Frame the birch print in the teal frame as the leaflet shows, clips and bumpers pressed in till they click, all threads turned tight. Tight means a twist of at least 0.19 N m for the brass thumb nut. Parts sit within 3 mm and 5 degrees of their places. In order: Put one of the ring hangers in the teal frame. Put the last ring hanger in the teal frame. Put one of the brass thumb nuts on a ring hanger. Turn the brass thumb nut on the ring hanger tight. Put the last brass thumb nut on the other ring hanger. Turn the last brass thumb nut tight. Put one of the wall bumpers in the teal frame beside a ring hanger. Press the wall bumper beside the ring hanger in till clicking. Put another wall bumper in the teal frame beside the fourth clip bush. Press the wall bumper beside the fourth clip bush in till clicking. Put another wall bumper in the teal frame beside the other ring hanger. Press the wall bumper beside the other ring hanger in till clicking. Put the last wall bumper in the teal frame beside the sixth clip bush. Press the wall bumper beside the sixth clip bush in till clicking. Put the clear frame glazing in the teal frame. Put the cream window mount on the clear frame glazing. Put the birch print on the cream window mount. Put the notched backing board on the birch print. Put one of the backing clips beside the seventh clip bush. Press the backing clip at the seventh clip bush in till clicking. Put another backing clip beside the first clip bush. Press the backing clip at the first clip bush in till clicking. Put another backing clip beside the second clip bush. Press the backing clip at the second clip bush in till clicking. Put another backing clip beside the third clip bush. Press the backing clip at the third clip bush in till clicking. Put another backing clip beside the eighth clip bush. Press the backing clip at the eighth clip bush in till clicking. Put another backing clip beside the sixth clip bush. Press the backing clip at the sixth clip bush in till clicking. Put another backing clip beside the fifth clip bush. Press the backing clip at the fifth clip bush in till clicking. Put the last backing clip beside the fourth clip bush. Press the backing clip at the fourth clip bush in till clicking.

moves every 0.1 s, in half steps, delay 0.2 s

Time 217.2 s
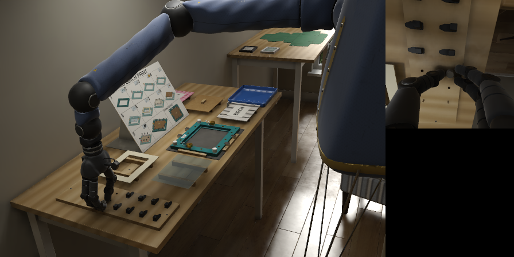C525 R415683518500600500455500411019t500478677i515520678m485520678e486555588

Rt500506500i500495500m500495500
Rt500506500i500495500m500495500
Rt500500499i500495500m500495500
Rt500499499i500495500m500495500
Ri500495500m500500499
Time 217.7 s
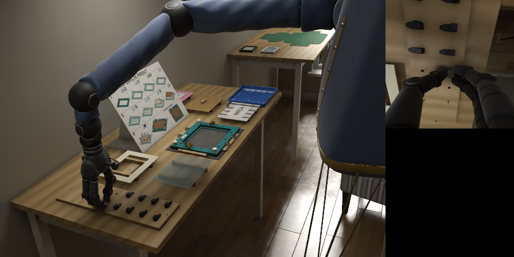C525 R415683518500600500455500411007t500484677i515514678m485514678e486555588

Ri500495500m500501500
Rt500503499i500499499m500498499
Rt500506498i500497498m500494499
Rt500508497i500496497m500493498
Rt500506498i500497498m500495498
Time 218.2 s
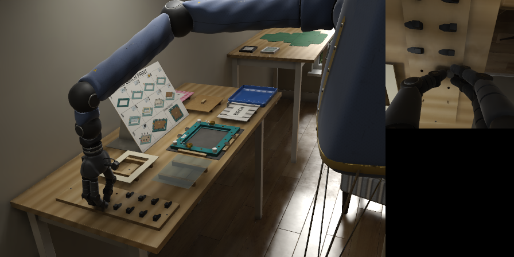C525 R415683517500600500455500411006t500483676i515510678m485512678e486555588

R501500497
R501498497
R501492497t500506498i500497499
R501484497m500495498
R502472499
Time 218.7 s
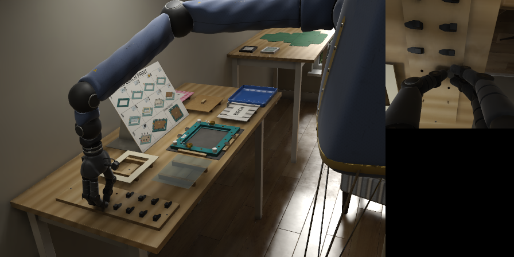C525 R415683518500600500455500411004t500484676i515510677m485511678e486555588

R509456503i500496499
R519434514t500506498
R538434537
R561458565t500507497m500494498
R582482585t500508497i500495498
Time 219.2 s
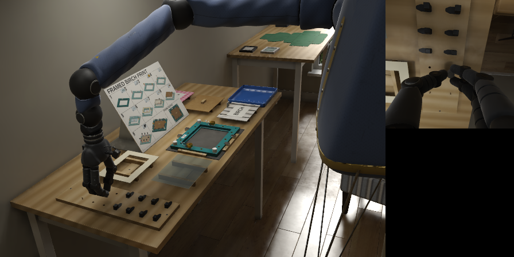C525 R417672520499600500455500411004t500484676i515510678m485511678e487550593

R589494593e551482605
R590498594m500493498
R591498593
R590496592
R591498593e570494593
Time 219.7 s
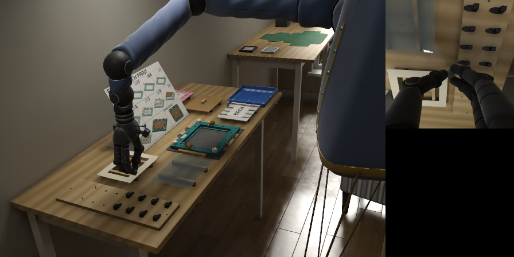C525 R440669544499600500455499411003t500485676i515510678m485511678e500544621

R590498594e575494590
R590498592e582496590
R591502593e587498587
R590496594
R590496594
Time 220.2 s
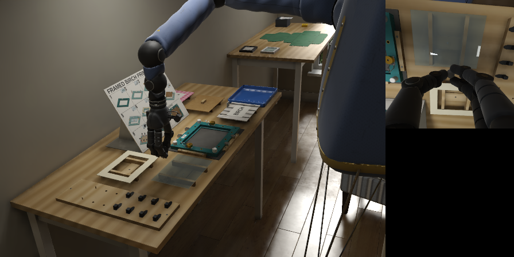C525 R464669570499600500455499411003t500485676i515510678m485511678e521542648

R591498593
R589496593e608498568
R590498592e616498565
R589496590e623506561
R589496593e630504557
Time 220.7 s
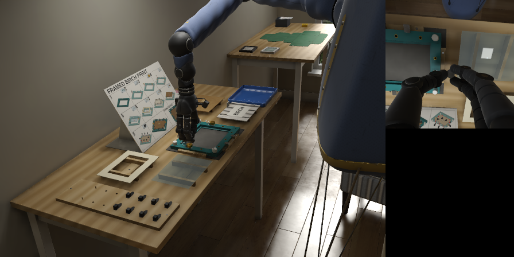C525 R489669597499600500455499411003t500485676i515510678m485511678e550541670

R589498593e631506548
R590498592e636512541
R590498592e642512535
R589496593
R585500590
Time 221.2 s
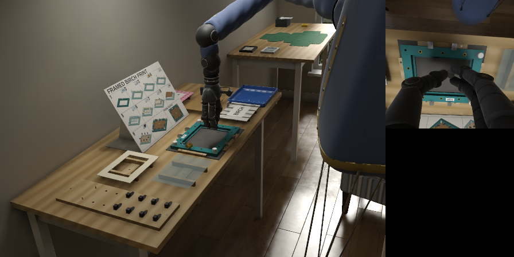C525 R513669623500600500455499411003t500485676i515510678m485511678e587542685

R583510584
R568522568
R543538544
R520540520
R506528506
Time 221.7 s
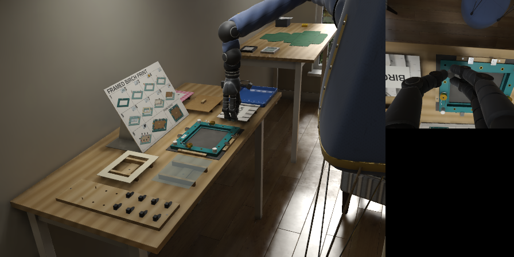C525 R535672645500600499455499411003t500485676i515510678m485511678e623547689

R501514497
R502502496
hold
hold
hold
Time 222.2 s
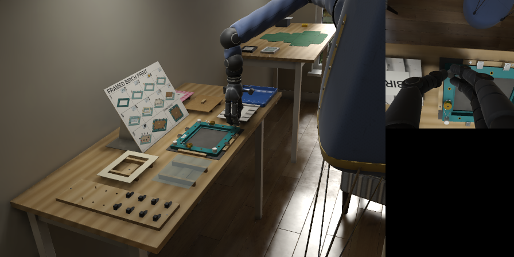C525 R536678647500600500455500411003t500485676i515510678m485511678e625549689

R501500497
R502502496
R502504496
R502504496
R501502497
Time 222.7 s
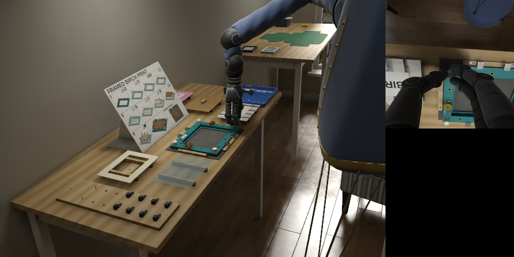C525 R536679647500600500455500411003t500485676i515510678m485511678e625549689

hold
R501498497
hold
R502498496
R503498498
hold
R502498499
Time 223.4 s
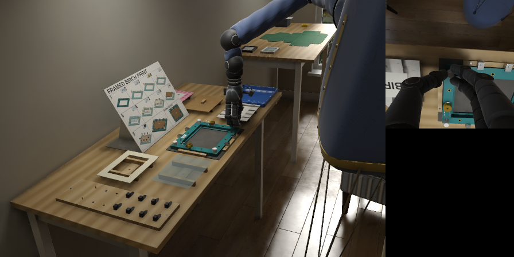C525 R536680647500600500455500411003t500485676i515510678m485511678e624550689

R502500499
R501500497
R500500496
R501502497
R502502499
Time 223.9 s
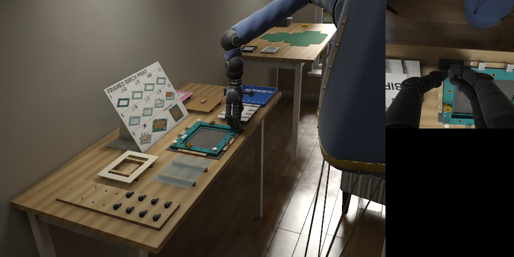C525 R536681647500600500455500411003t500485676i515510678m485511678e624550689

R501502497
hold
R501498497
hold
hold
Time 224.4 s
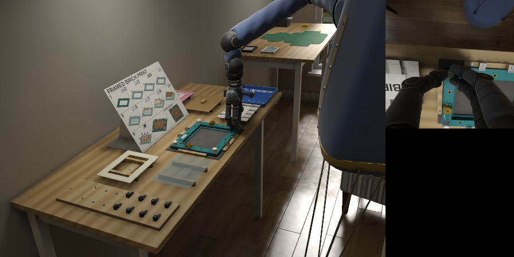C525 R536682647500600500455500411003t500485676i515509677m485511678e624550689

Rt500506497i500497498m500495497
Rt500501499i500503500m500501499
Rt500495500i500509500m500508500
Rt500494501i500511501m500510501
Rt500494501i500511501m500510501
Ri500505500m500505500
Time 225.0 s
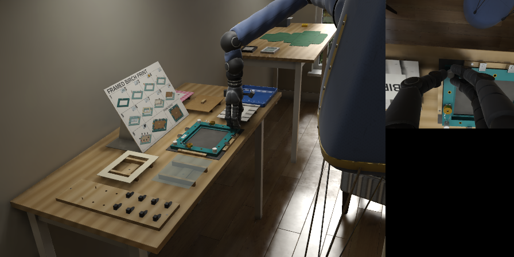C525 R536682647500600500455500411007t500483676i515512677m485513677e624550689

Rt500499500i500501500
hold
R503494498
R502484496
R500476496
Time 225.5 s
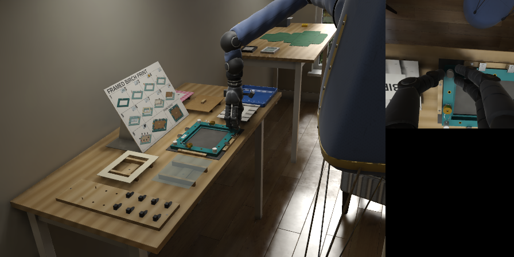C525 R536682647500600500455500411021t500478677i515521678m485521678e624550689

R498470494
R495474484
R488486470
R485498467
R493504481
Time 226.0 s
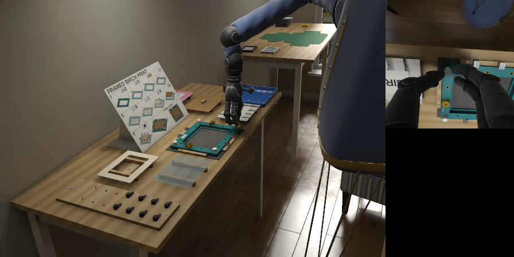C525 R535676645500600500455500411021t500478677i515521678m485521678e624549689

R498506494
R503506498
R503506498
R502508499
R501510497
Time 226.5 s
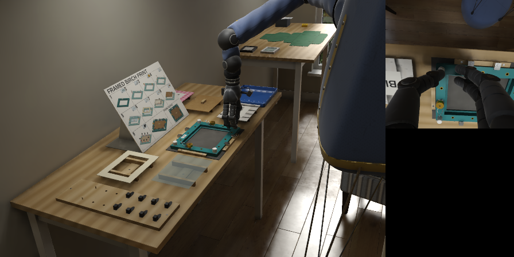C525 R534678642500600500455500411020t500478676i515521678m485521678e620550689

R501514497e497496502
R501514497t500499501e498496501
R501514497t500498502e503502501
hold
hold
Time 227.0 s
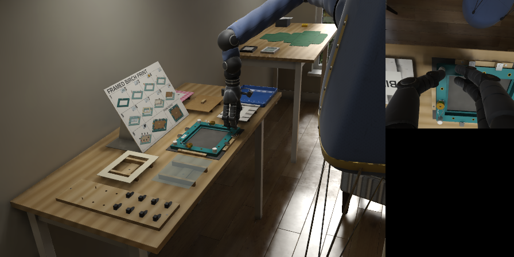C525 R534679642501600502455502411020t500479675i515521678m485521678e618548689

Rt500497503
R500506496t500486503i500510500m500509500
R500494496t500474502i500518500m500517500
R495472489497494502500t500462500i500525500m500524500
R486444471498486501500t500465498i500527500m500527500
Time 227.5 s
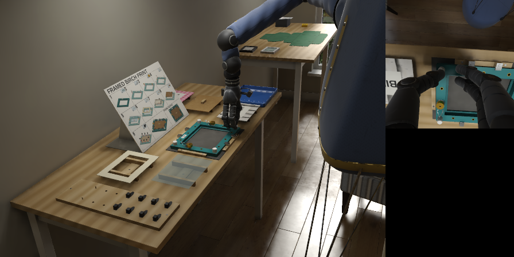C525 R533679641501600501455502411028t500475676i515525678m485526678e617548689

R469438444498476501500t500476499i500527500m500528500
R449462414500462500500t500481500i500527500m500528500e405476492
R436486396500450500500t500481501i500527500m500527500e372476485
R428496389500448500500t500477499i500522500m500521500e358484475
R431498390500448500500t500486501i500519499m500519499e360492467
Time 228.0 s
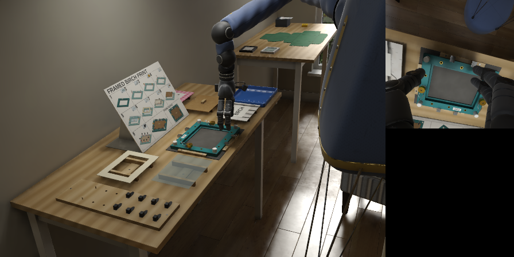C525 R524668628500600501477500403115t500429677i515566679m485567679e607545689

R434496390500446500500i500512499m500512499e361490459
R433496389498446501500t500496500e366490451
R433498389497448499500t500497499e371494445
R431498390497448499500e376496437
R429498391498446501500
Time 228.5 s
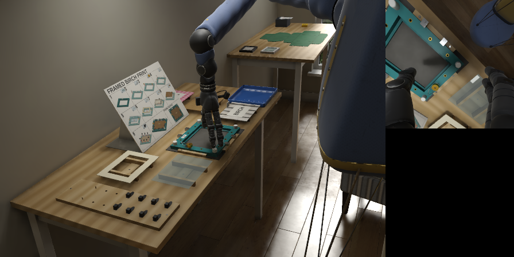C525 R505668598500600501527501404152t500409677i515591678m485591678e566540678

R429496391499446503500
R431498390498448501500e395500423
R432502391498448501500e400500415
R432508391498448501500e405504412
R442522407498456501500e421514422
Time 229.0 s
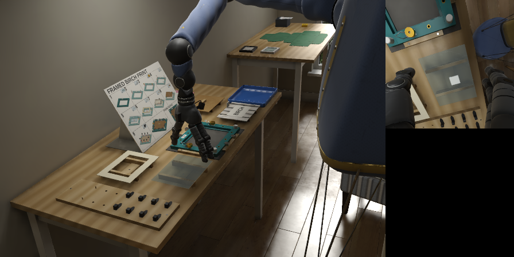C525 R485669568501600500571500429152t500408676i515591678m485591678e532539657

R457538430499468503500
R477542460499482503500
R492530484499492503500
R500512496
R503504498
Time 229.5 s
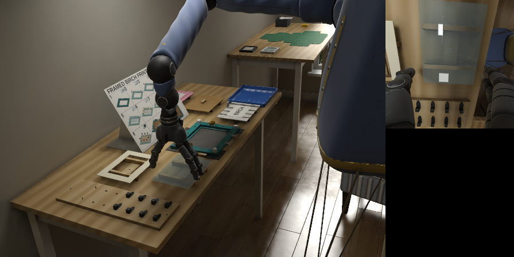C525 R472677549500600501589500455152t500408676i515591678m485591678e511543637

hold
hold
hold
R498508497
R497520495
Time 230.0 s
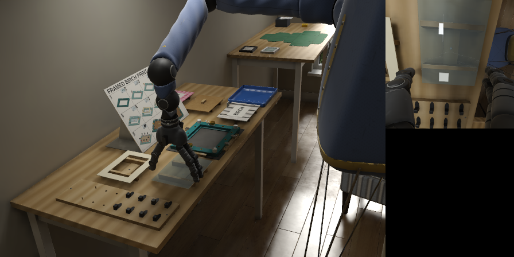C525 R472678549500600500589500455152t500408676i515591678m485591678e511544637

R498522494
R500518496
R502512496499500498500
R503508498
hold
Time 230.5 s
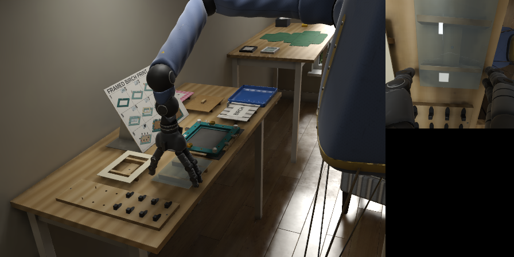C525 R472684548500600500589500455152t500408676i515591678m485591678e510548635

R501500497
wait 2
Rt500505500i500495500m500495500
Rt500512500i500487500m500487500
Rt500512500i500488500m500488500
Rt500507500i500497500m500494500
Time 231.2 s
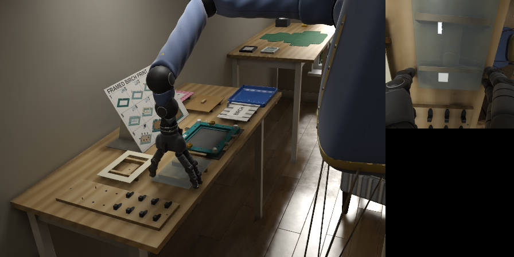C525 R472685548501600500589499455152t500411677i515587678m485587678e510549635

Rt500505503i500497502m500498502
Rt500511505i500492504m500493504
Rt500515505i500487504m500488504
R502494499
R502488499t500516504i500486503m500486503
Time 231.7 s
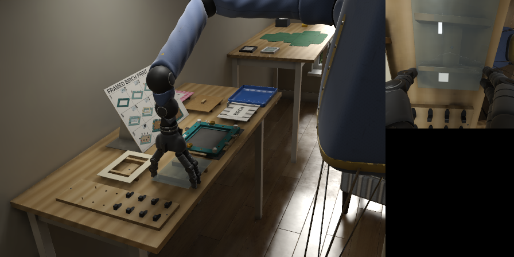C525 R472685548500600500589499455146t500415677i515584678m485583678e510549636

R501482497
R501476497m500487503
R504458502
R508442512e515460516
R516448535e532464534
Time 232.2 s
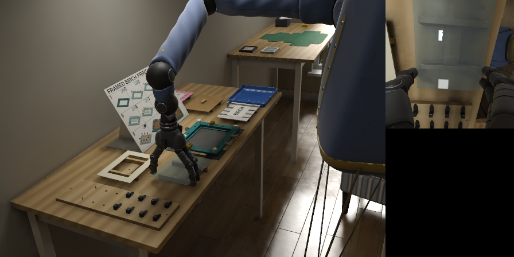C525 R472681549500600500589499455145t500415677i515582678m485582679e511547636

R524466559500502500500e551478557
R529482581498502501500e569486574
R533492595497500502500e584492582
R537498602
R539498601497500499500
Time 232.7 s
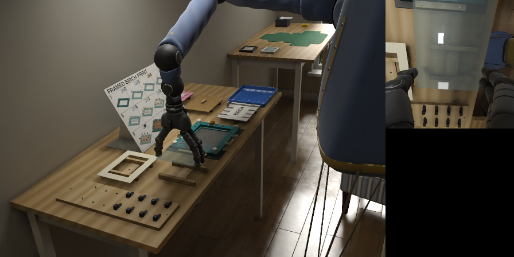C525 R477671564499600498589500454145t500415677i515582678m485582679e522539648

R538496599497500499500
R538496599498500501500e600500566
R536496600498500501500e605500563
R536498600498500501500e606500558
R536502596498500501500e601504549
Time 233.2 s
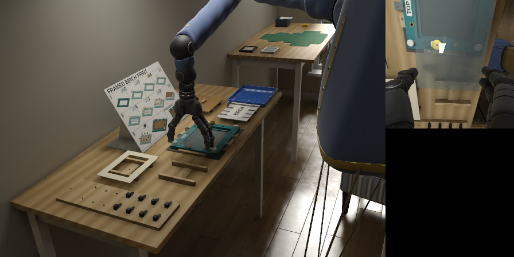C525 R487671593498600495589500455145t500415677i515582678m485582679e549539669

R531506585e588508541
R523518561500500500500e558516524
R514526536e533518514
R505522516e510514505
R502512503e505508504
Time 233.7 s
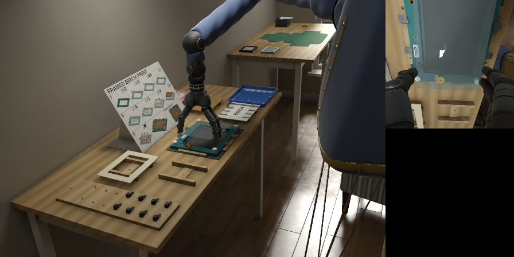C525 R495675615497600493589499455145t500415677i515582678m485582679e573540680

R503504498e505502504
R502498496501500502500
hold
hold
R500500500498500501500
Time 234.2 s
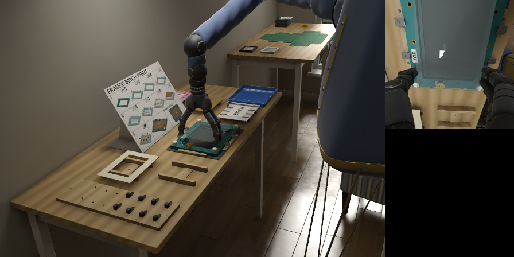C525 R496678616497600493589500455145t500415677i515582678m485582679e574542681

R501502502496500500500
R501504502
R501504502
R503504498
R505502497
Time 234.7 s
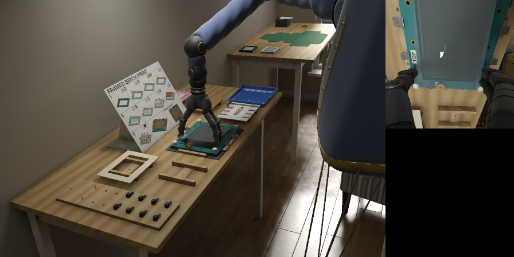C525 R496679617497600491589499455145t500415677i515582678m485582679e575543682

R503502498
R502504499
R502506499
R502506499
R503502501
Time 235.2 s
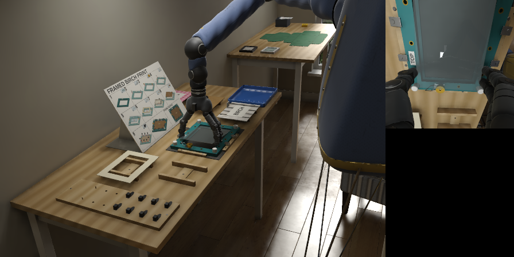C525 R496681617497600491589499455145t500415677i515582678m485582679e575544682

R504496502
R504494502
R503496501
hold
hold
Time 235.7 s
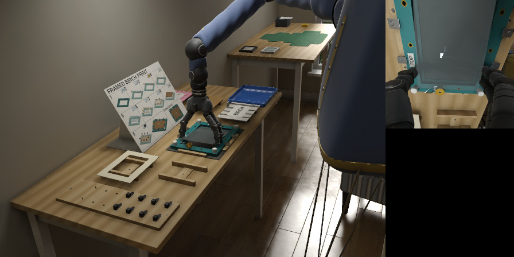C525 R496682618497600491589499455145t500415677i515582678m485582679e576544682

hold
Rt500508502i500493502m500494502
Rt500501500i500500501m500500501
Rt500499500i500502500m500502500
Rt500497500i500502500m500502500
Rt500496500i500503500m500503500
Rt500496500i500504500m500504500
hold
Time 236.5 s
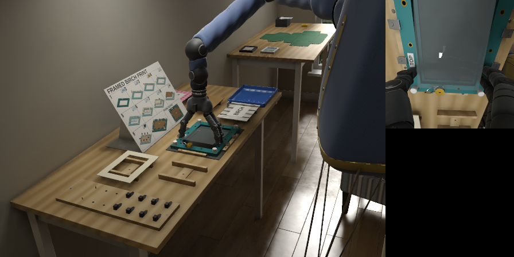C525 R497682618497600491589499455149t500413677i515585678m485585679e576544682

Ri500502500m500502500
R502494499
R502488499
R501482497
R502476496
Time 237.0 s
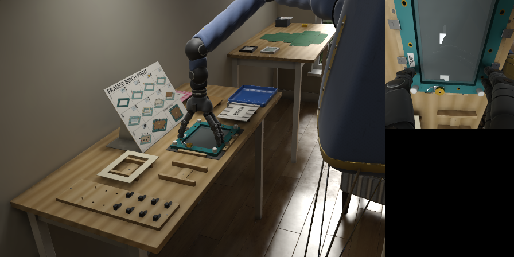C525 R497681619497600491589499455152t500409677i515590678m485589678e576544682

R503476498
R502478499
R499484498
hold
R501496497
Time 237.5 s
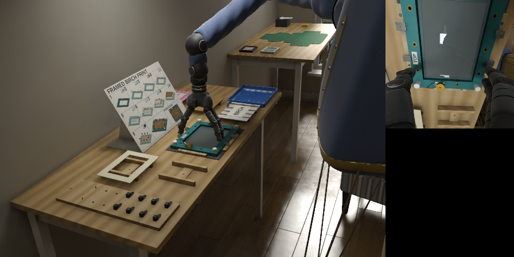C525 R497676619497600491589499455152t500409677i515590678m485590678e578543683

hold
hold
R493482490t500499500i500501500m500501500e493492497
R480468480e477482491
R451466460e443482478
R423474440504500500500e408484464
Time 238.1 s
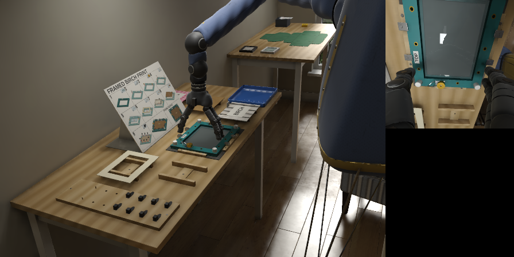C525 R496675618496600491589499455152t500408677i515590678m485590678e577541682

R405484426e382492446
R397494419503498498500e376496437
R396496420503498498500e378500429
R397496419504500500500e385502425
R398498420e389506417
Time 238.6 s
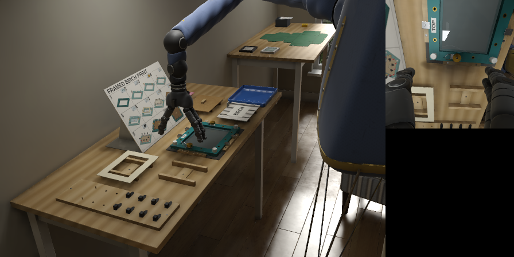C525 R475669602498600493590499456152t500408677i515591678m485591678e551537670

R397496419504500500500
R395496418
R395498418504500502500
R398502420506500501500e410514398
R403508424e416512392
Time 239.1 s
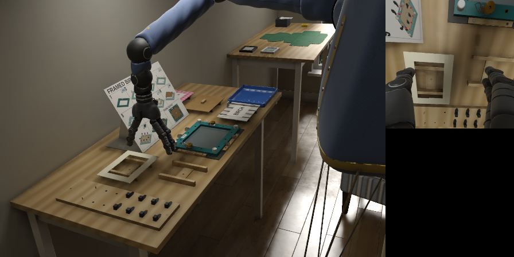C525 R445669581500600496590498456152t500408677i515591678m485591678e521537647

R422524438504500502500e435524411
R446536457
R474532479501500502500
R494522494
R503508501
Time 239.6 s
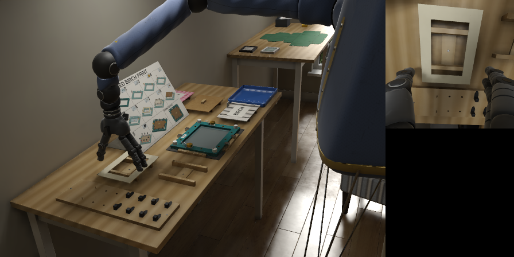C525 R422675563501600500590499455152t500408677i515591678m485591678e501542622

hold
hold
R501498497
hold
hold
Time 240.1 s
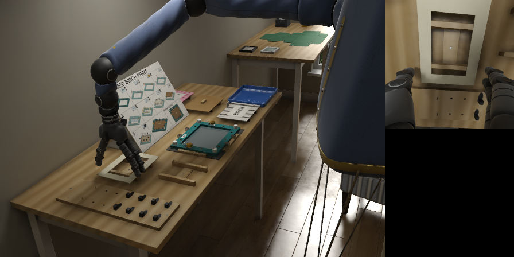C525 R421678562500600500590500456152t500408677i515591678m485591678e500545620

hold
R503498501
hold
hold
hold
